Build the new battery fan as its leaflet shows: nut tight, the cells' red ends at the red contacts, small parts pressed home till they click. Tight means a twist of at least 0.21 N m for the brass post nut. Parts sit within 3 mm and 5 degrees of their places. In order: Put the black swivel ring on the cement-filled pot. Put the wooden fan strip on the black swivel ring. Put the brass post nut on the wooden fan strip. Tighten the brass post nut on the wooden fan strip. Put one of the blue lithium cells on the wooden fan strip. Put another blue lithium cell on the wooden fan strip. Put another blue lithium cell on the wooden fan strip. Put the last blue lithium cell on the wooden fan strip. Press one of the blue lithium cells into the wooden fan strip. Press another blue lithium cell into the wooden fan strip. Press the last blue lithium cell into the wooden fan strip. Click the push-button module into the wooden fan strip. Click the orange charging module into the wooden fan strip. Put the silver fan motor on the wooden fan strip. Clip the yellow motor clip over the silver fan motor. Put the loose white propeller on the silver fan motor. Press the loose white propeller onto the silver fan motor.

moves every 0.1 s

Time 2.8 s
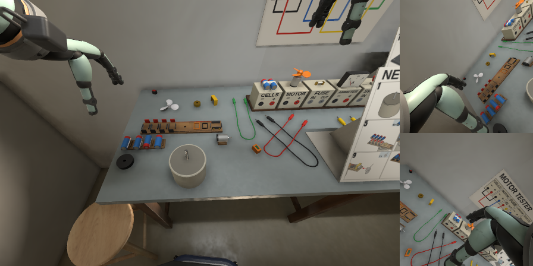C550 R556520324500600500509500600081t513490603i518589604m503590605e605494248 L454541312500600500491500400081t513510603i518411604m503410605e385525272

R500499499 L500498499
R500495498 L500495498e499496498
R500488497501500500500e500495502 L500489497501500500500e499486493
R500481495e500489502 L500481496e499476490
R501475495e499482500 L500475496e500471489
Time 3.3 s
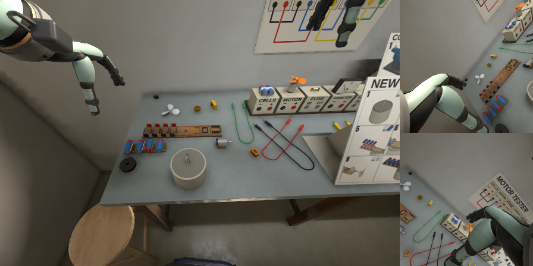C548 R556520326500600501509499600081t513490603i518589604m503590605e605498251 L454541315500600501491501400081t513510603i518411604m503410605e384525272

R500471497e496478500 L500472497e502469491
R500473498e495479500 L501473498e502472493
R500480500e497481500 L500479500e502477494
R501481501e497481499 L500480501e501478495
R500480500e497481499 L501479500e501477495
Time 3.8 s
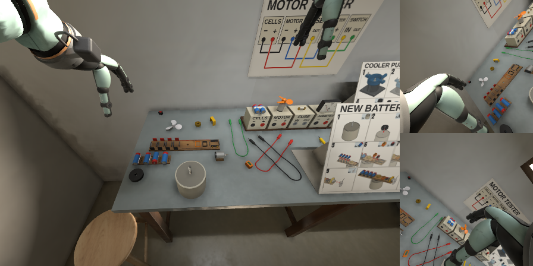C545 R557522334500600500509500600081t513490603i518589604m503590605e604499258 L455543323500600501491501400081t513510603i518411604m503410605e386523275

R500480499e497481499 L501479499e502478495
R500481499e497481499 L500480499e501479495
R500481500e497482500 L500481499e501479495
R500481501e497482501 L500481500e502479496
R501483501e497482501 L500483501e502479497
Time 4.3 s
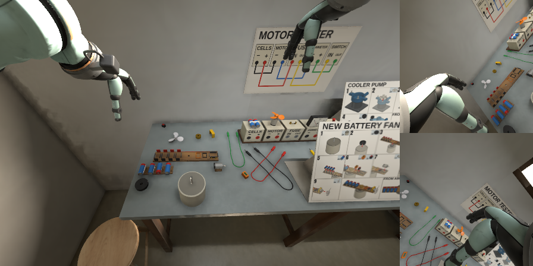C541 R557525343500600500509500600081t513490603i518589604m503590605e603504265 L456547331500600500491500400081t513510603i518411604m503410605e387525280

R501489501e499485501 L501488500e501481497
R500495500500500500500e499494503 L501494500500500500500e501490499
R500499500 L500499500e501499501
Le501501501
R500497499500500500500
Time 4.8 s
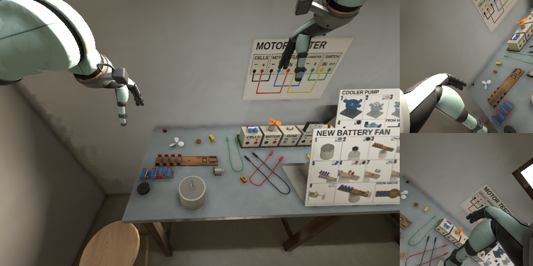C540 R558529346500600500509500600081t513490603i518589604m503590605e603505268 L456550334500600500491500400081t513510603i518411604m503410605e387525281

L500497498500500500500
hold
R499497498500500501500
R495499499500500504500
R488502499500500510500
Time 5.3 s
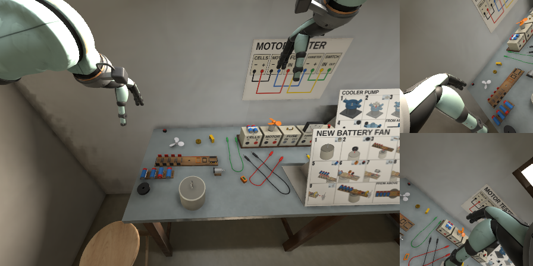C540 R557529346498600500509500600081t513490603i518589604m503590605e603505268 L456550334500600500491500400081t513510603i518411604m503410605e387525281

R481503498499500516500e503506502
R474502497498501521500e503506502
R466500495497502527500e505509503
R461497492495503534500e507512504
R458491489491505541500e509515504
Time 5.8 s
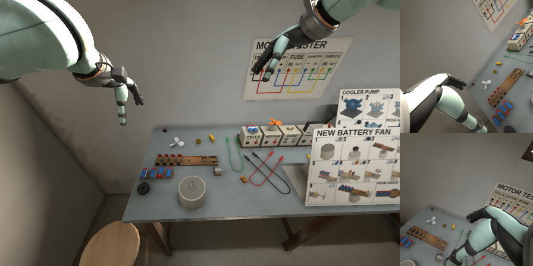C540 R536529343447585495510512599081t513490603i518589604m503590605e606509269 L456550334500600500491500400081t513510603i518411604m503410605e387525281

R458482488487507547500e510517504
R461473487482509552500e510517503
R468464488476510557500e511518502
R479455491469511561500e512521502
R493449496462511564500e513523501
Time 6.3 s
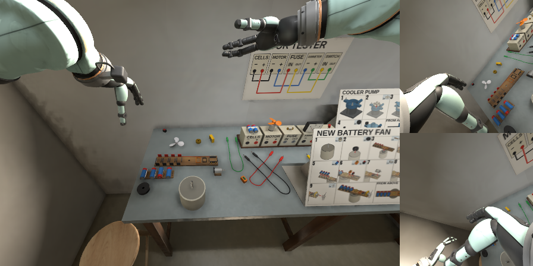C540 R518511338400505492496553585081t513490603i518589604m503590605e611518270 L456550334500600500491500400081t513510603i518411604m503410605e387525281

R509450503456511567500
R527456512451511568500
R542468519447509569500
R552485524445508571500
R558505526445508571500
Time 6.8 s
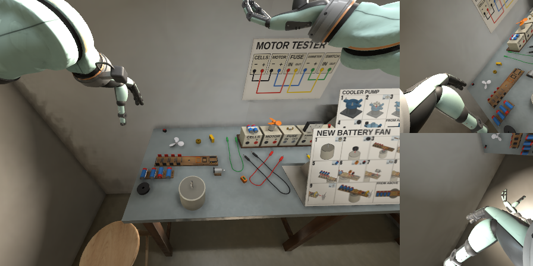C540 R540490350477425563416548526081t513490603i518589604m503590605e618529268 L456550334500600500491500400081t513510603i518411604m503410605e387525281

R560525525445508570500
R557544519447510568500e510520493
R548557509450512564500
R539566498453515561500
R529570488455517555500e506518495
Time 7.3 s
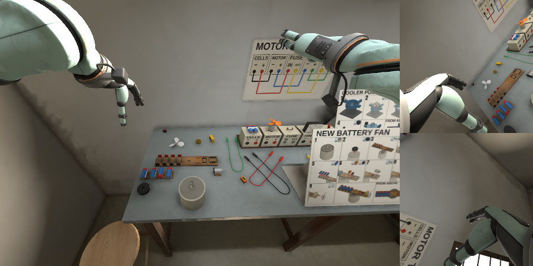C540 R568523357536526590420459544081t513490603i518589604m503590605e624540263 L456550334500600500491500400081t513510603i518411604m503410605e387525281

R519569480458519549500e505518497
R512565473461520542500e503515498
R507558468465521536500e502512498
R503549465468520529500e502513499
R501541465471519523500e501513501
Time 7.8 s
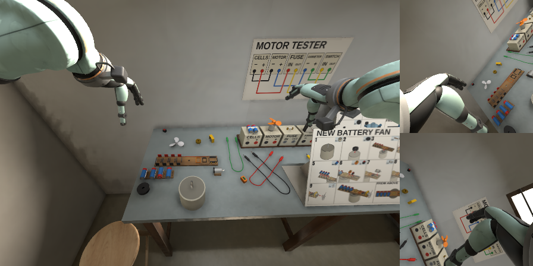C540 R572557340517591537478467592081t513490603i518589604m503590605e627548260 L456550334500600500491500400081t513510603i518411604m503410605e387525281

R501534467475517517500e500511501
R501526470479515513500e500511501
R501520474483513510500e500510501
R501515479487510507500e500507500
R500510484490507504500e499503501
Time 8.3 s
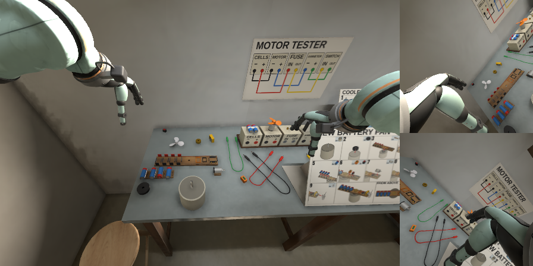C540 R572571325501600504505496600081t513490603i518589604m503590605e628554259 L456550334500600500491500400081t513510603i518411604m503410605e387525281

R500505490494504502500e499504502
R500501495497502501500
hold
R500499499
hold
hold
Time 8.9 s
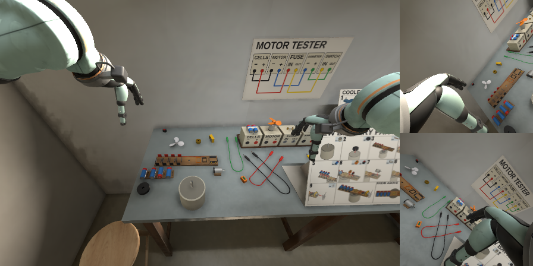C540 R572572323500600500508500600081t513490603i518589604m503590605e628554259 L456550334500600500491500400081t513510603i518411604m503410605e387525281

hold
R500498498
R499497498
R499497498
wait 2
L498507498500503500500t500498501i500502501m500503500
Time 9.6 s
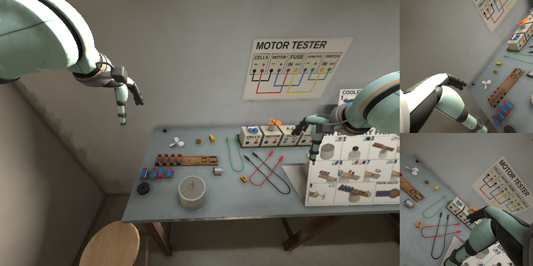C540 R572571323500600500508500600081t513490603i518589604m503590605e628554259 L456550334500600500491500400081t513510603i518411604m503410605e387525281

L496519499500508500500t500495501i500505501m500505500
L492535501500515500500m500505500
L488550502500520500500t500494500i500506500m500505500
L486557498500523499500t500495500i500505500m500505500
L486559493500524499500t500496501i500502500m500501500
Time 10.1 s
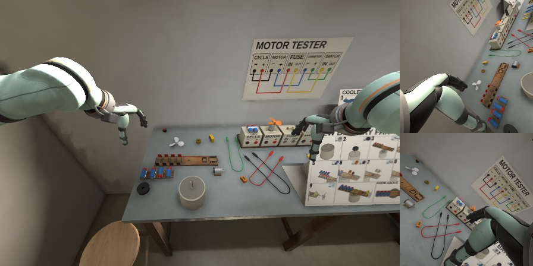C540 R572571323500600500508500600081t513490603i518589604m503590605e628554259 L451572334500600500462500408072t513503604i518419605m503417605e379536275

L486560492500524500500t500484501i500510501m500506500
L487561494500525500500t500496500i500502500m500501500
L487560496500525499500t500488500i500508501m500505500
L487560496500524500500t500507499i500496499m500499500
L487558497501524500500
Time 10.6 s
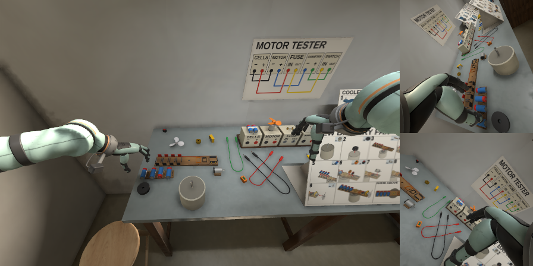C540 R572571323500600500508500600081t513490603i518589604m503590605e628554259 L444607332500600499424499435057t513493605i518426606m503422605e373549269

L489553497501522500500m500499500
L492540497500516500500
L495524498500511500500i500499500
L498510498
hold
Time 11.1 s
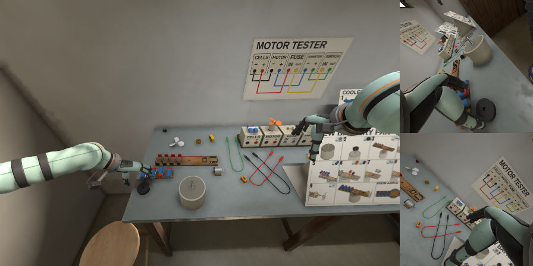C540 R572571323500600500508500600081t513490603i518589604m503590605e628554259 L440626331501600499410500457068t513500604i518420605m503420605e374560270

hold
hold
hold
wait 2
L500497499
hold
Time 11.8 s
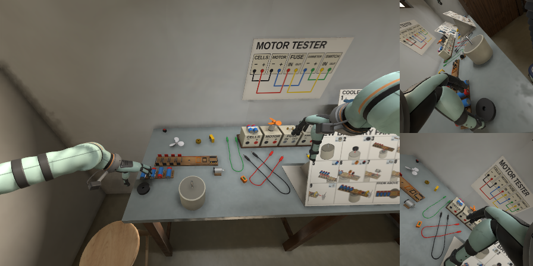C540 R572571323500600500508500600081t513490603i518589604m503590605e628554259 L440626331500600499410500457068t513501604i518420605m503420605e374560270

hold
hold
L500503499
L500509499
L500516500501501501500e504508506
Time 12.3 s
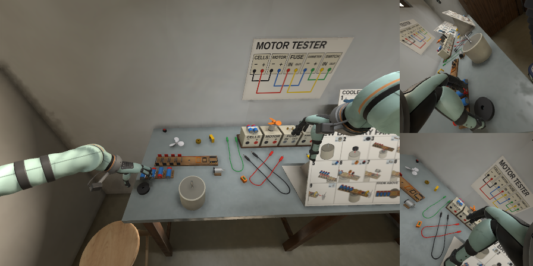C540 R572571323500600500508500600081t513490603i518589604m503590605e628554259 L440629331500600500409500458068t513501604i518420605m503420605e374561270

L500521501
L500520500
L501517499
L500515499
L500513499
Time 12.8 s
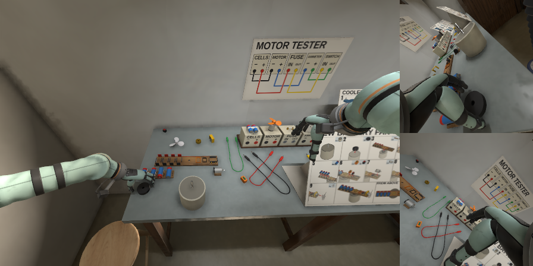C540 R572571323500600500508500600081t513490603i518589604m503590605e628554259 L440640332499600500409500458068t513501604i518420605m503420605e376567272

L500508499
L500504499
L500501499
hold
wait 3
L501499500t500494500i500507500m500506500
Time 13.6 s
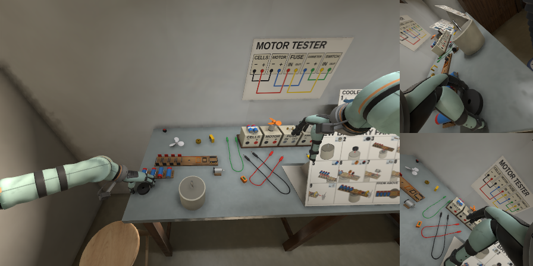C540 R572571323500600500508500600081t513490603i518589604m503590605e628554259 L440642332499600500409500458068t513500604i518420605m503420605e376569272

L501500500t500489500i500512500m500511500
Lt500488500i500513500m500512500
Lt500489500i500507500m500511500
Lt500496500m500501500
Lt500491500i500506500m500500499
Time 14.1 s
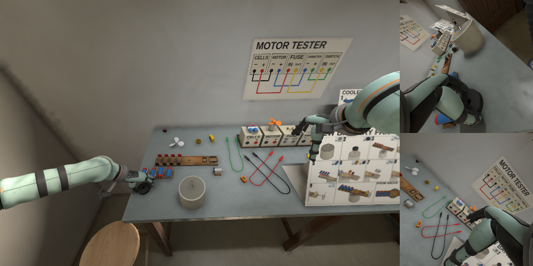C540 R572571323500600500508500600081t513490603i518589604m503590605e628554259 L440642332499600500409500458047t513491605i518431605m503431605e376569272

Lt501484498i500510499m500502499
Lm500504499
Lt501483497i499512498m500506499
Li499513498m500507499
L500497499
L500493499
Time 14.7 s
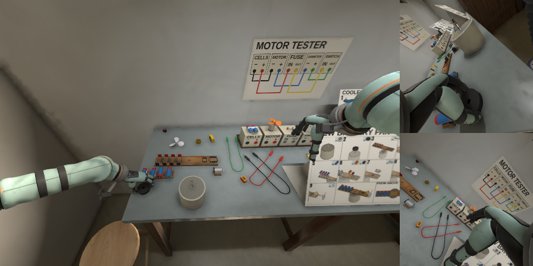C540 R572571323500600500508500600081t513490603i518589604m503590605e628554259 L440642332499600500409500458045t513490604i518432605m503432605e376569272

L500486499
L501480499
L503471498
L506463498
L514456497500499499500
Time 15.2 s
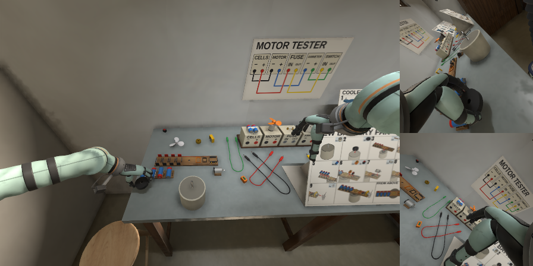C540 R572571323500600500508500600081t513490603i518589604m503590605e628554259 L441629332499600501409500458045t513490604i518432605m503432605e375562271

L521452495
L526452494500499500500
L531457493499498500500
L539470491499498500500
L547484490500497500500
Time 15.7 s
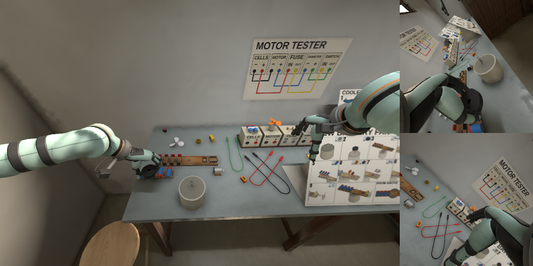C540 R572571323500600500508500600081t513490603i518589604m503590605e628554259 L457607328499600500411499455045t513490604i518432605m503432605e378554277

L552495490500497499500
L555500489500497499500
L555502488500497499500
L550502488500497499500
L537501491501497500500
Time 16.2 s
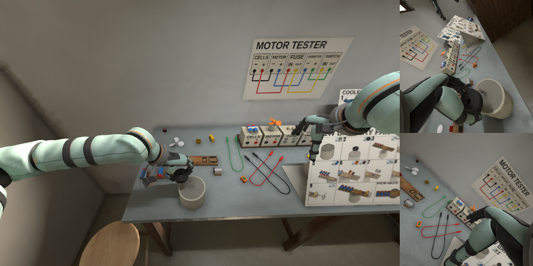C540 R572571323500600500508500600081t513490603i518589604m503590605e628554259 L486607322500600500414499450045t513490604i518432605m503432605e394561295

L523500494
L511499496
L502499498500500499500
hold
L499499499
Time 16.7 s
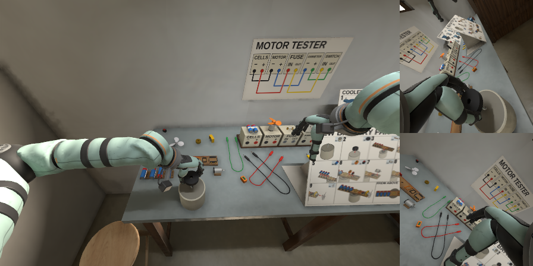C540 R572571323500600500508500600081t513490603i518589604m503590605e628554259 L493608321500600500414500448045t513490604i518432605m503432605e399562299

hold
hold
L499500499
L499503499
L499505500499499501500
L499505500
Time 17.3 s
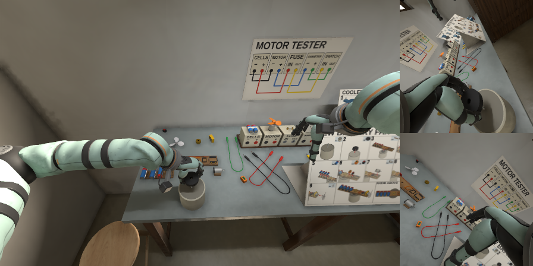C540 R572571323500600500508500600081t513490603i518589604m503590605e628554259 L493609321500600500414500448045t513490604i518432605m503432605e400563299

L499503499500500500500
L499501499
L499500499
hold
Lm501505500
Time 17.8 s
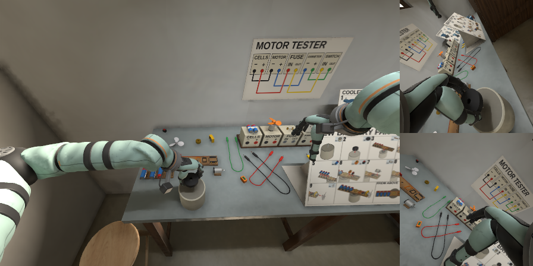C540 R572571323500600500508500600081t513490603i518589604m503590605e628554259 L492611321499600500415499448045t513490604i518432605m503432605e399564299

hold
hold
hold
hold
L500500499
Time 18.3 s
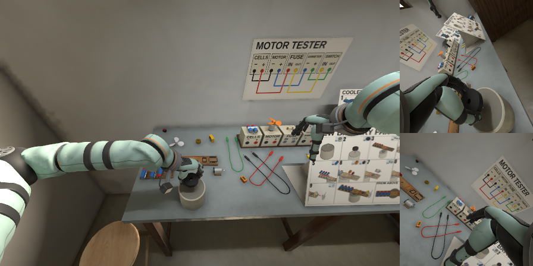C540 R572571323500600500508500600081t513490603i518589604m503590605e628554259 L492611321499600500415499448045t513490604i518432605m504432606e399564299

L500501499
L500504499
L500507499
L500509499
L499511499
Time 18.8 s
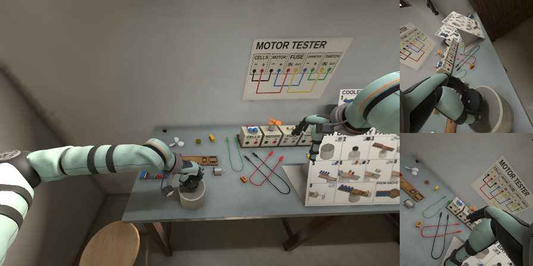C540 R572571323500600500508500600081t513490603i518589604m503590605e628554259 L493615321499600500415499448045t513490604i518432605m504432606e400567298

L499512498
L499511499
L499510499
L500508499
L500504498
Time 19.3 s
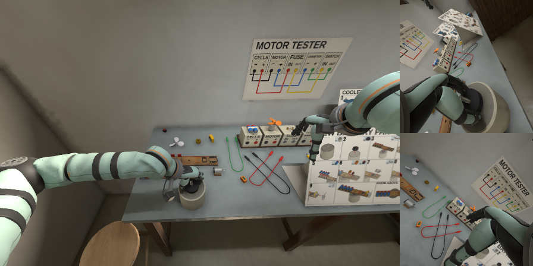C540 R572571323500600500508500600081t513490603i518589604m503590605e628554259 L493621321499600500415499448045t513490604i518432605m504432606e400571297

hold
hold
hold
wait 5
L499500499t501491499i500506499m500503499
Lt501500500i500501500m500501500
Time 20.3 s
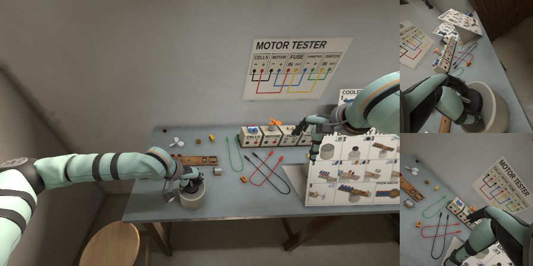C540 R572571323500600500508500600081t513490603i518589604m503590605e628554259 L492622321499600500415499448046t512490604i518432605m504432605e400572297

Lt500501500i500499500m500499500
Lt500501500i500498500m500498500
Lt500502500i500498500m500497500
Lt500502500i500497500m500496500
L499495499t500508500i500492500m500490500
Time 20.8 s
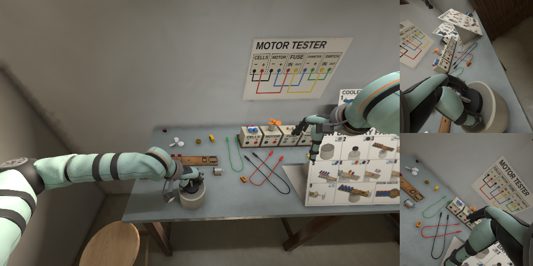C540 R572571323500600500508500600081t513490603i518589604m503590605e628554259 L492622321499600500415499448052t512493604i518429605m504429605e400572297

L500489499t500511500i500489500m500484500
L500480499m500489500
L499472500m500496500
L498470506500496500500
L497472515500490500500
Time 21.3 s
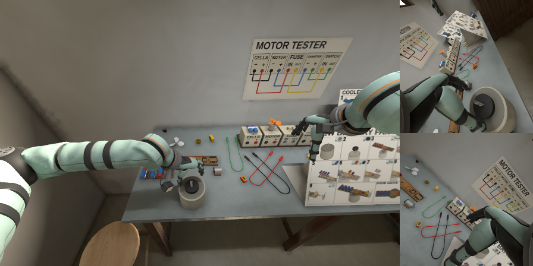C540 R572571323500600500508500600081t513490603i518589604m503590605e628554259 L492609324499600500417499444073t512503604i518418605m503417605e400564299

L494480529500482500500
L491489541500474500500
L490495547501470500500
L490497549501469500500
L490498550501468500500
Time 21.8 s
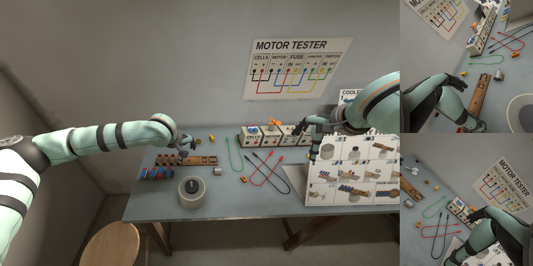C540 R572571323500600500508500600081t513490603i518589604m503590605e628554259 L488605345500600499450499413073t512504604i518418605m503417605e405560303

L489501549501468500500
L490505545501471500500
L491510539502475500500
L494520525502483501500
L496529512501491501500
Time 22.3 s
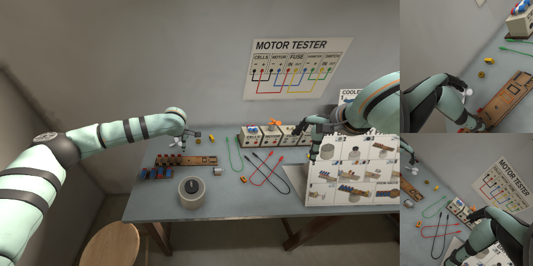C540 R572572323500600500508500600081t513490603i518589604m503590605e627553258 L483612368500600499499499400073t512504604i518418605m503417605e417562308

L498534504
L499534500
L499526499
L499515498e503507499
L499506498e502502500
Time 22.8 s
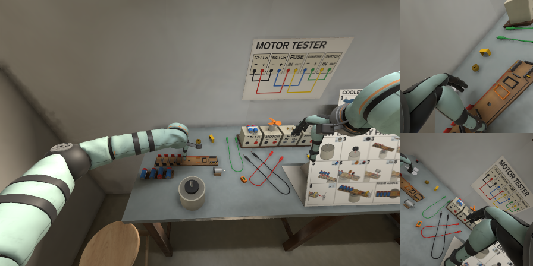C540 R572572323500600500508500600081t513490603i518589604m503590605e628554258 L483626369500600499500499400073t512504604i518418605m503417605e420570307

L499501499e501501500
hold
hold
hold
L500503499
L500509499501499500500
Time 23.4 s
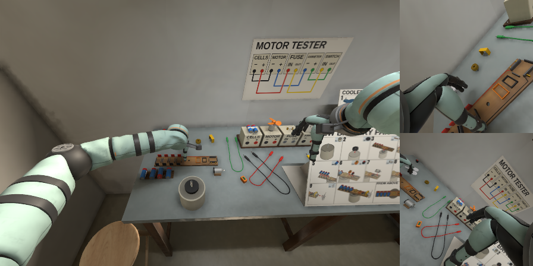C540 R572572323500600500508500600081t513490603i518589604m503590605e628554258 L483628369500600499500499400073t512504604i518418605m503417605e420571307

L499515499
L500520499
L500519499
L499516499
L499513499
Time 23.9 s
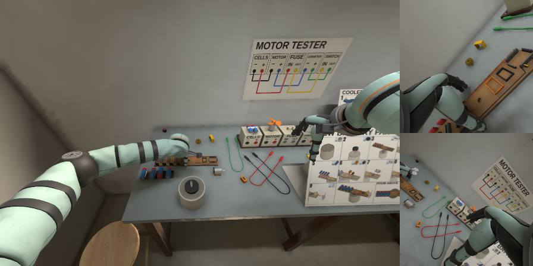C540 R572572323500600500508500600081t513490603i518589604m503590605e628554258 L483638369500600500501500400073t512504604i518418605m503417605e422576306

L500512499
L499509499
L499504499
hold
L499499499
hold
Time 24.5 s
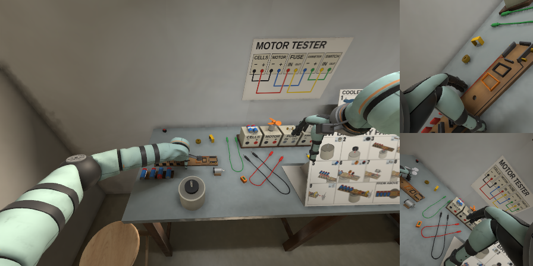C540 R572572323500600500508500600081t513490603i518589604m503590605e628554258 L483642369500600500501500400073t512504604i518418605m503417605e423579305

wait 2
L500499499t500494500i500507500m500506500
Lt500488500i500512500m500511500
L499499498t500488500i500513500m500512500
Lt500489500i500505500m500511500
L499499499t500501500i500499500m500501500
Lt501490500i499507500m500502500
Lt501479498i499514499m500505499
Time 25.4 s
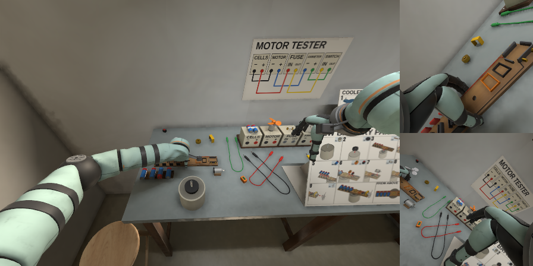C540 R572572323500600500508500600081t513490603i518589604m503590605e628554259 L483643369500600500501500400054t513495605i518428605m504427605e423579305

Lt502470495i499520497m500509498
hold
Lt502471495i500520498m500510499
L499497499
L499493499
L500485499
L500478499
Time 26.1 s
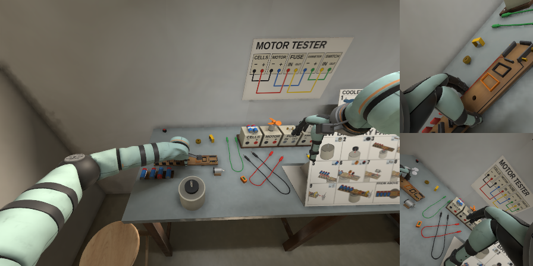C540 R572572323500600500508500600081t513490603i518589604m503590605e628554258 L483640369500600500501500400052t512493605i518429606m503428606e422578305

L499470499e495483504
L499464498e495480504
L499461499e495481503
L500461499e497480503
L499462499e497480503
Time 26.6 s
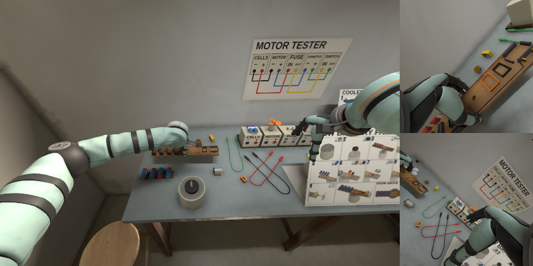C540 R572572323500600500508500600081t513490603i518589604m503590605e628554258 L483622369500600500501500400052t512493605i518429606m503428606e419568307

L500462498e498479503
L501466490
L502472478
L504482462
L506490449500499500500
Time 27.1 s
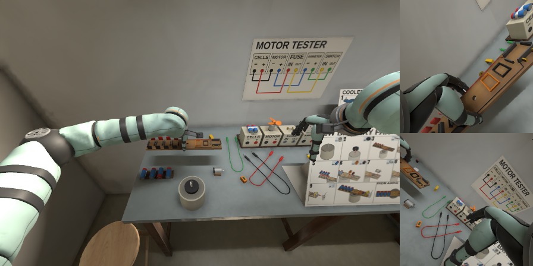C540 R572572323500600500508500600081t513490603i518589604m503590605e628553258 L485606359500600501501501400052t512493605i518429606m503428606e415558307

L507496442
L508500440
L508503441499499500500
L507505446
L505504459
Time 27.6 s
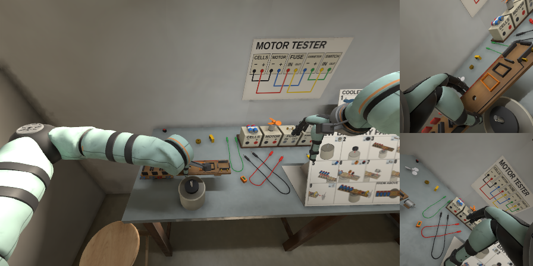C540 R572571323500600500508500600081t513490603i518589604m503590605e628554259 L488606331501600502502502400052t512493605i518429606m503428606e414555307

L503502474
L501501487
L500500495
hold
L499498499499500500500
